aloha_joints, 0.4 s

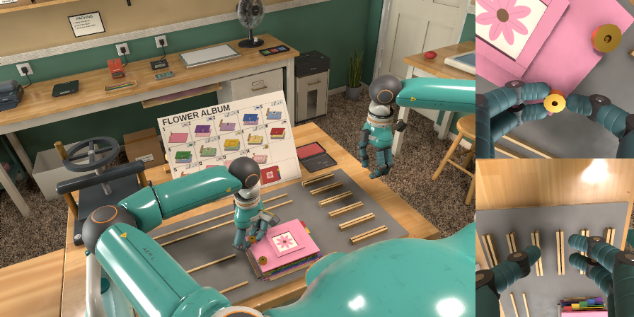R joints 92 83 -68 111 -78 91 51, 430 -292 1029, 1 1 -100, -100 1 -1, 30, tips 0 -24 145, 12 23 146, -12 23 147. L joints 93 50 -75 112 -90 85 -157, 408 82 935, 1 -1 -100, -52 85 -1, 16, tips 0 19 130, 12 -13 130, -12 -14 130. Torso joints 471. Base. Camera -157 262 1638, 78 -23 -59, -35 -93 -10
[1.628, 0.870, -1.318, 1.952, -1.569, 1.479, -2.736, 0.13, 0.000, 0.019, 0.130, 0.012, -0.013, 0.130, -0.012, -0.014, 0.130, 1.597, 1.446, -1.183, 1.938, -1.354, 1.583, 0.882, 0.23, 0.000, -0.024, 0.145, 0.012, 0.023, 0.146, -0.012, 0.023, 0.147, 0.471, 0.000, 0.000, 0.000]

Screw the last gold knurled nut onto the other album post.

[1.634, 0.868, -1.327, 1.944, -1.560, 1.476, -1.855, 0.17, 0.000, 0.021, 0.130, 0.012, -0.018, 0.130, -0.012, -0.017, 0.130, 1.597, 1.445, -1.183, 1.938, -1.354, 1.583, 0.881, 0.24, 0.000, -0.024, 0.145, 0.012, 0.023, 0.146, -0.012, 0.023, 0.147, 0.471, 0.000, 0.000, 0.000]
